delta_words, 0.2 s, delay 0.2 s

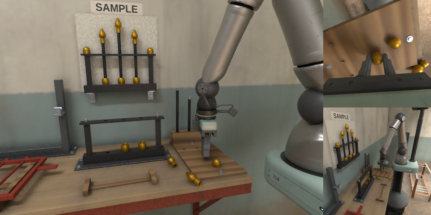R 149 280 605, 0 100 -1, -4 -1 -100, 26. Base. Camera 312, 0 19 98, 100 1 0

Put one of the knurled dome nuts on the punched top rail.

R left 62 up 60 near 16 ccw 2 close 26 B500500500
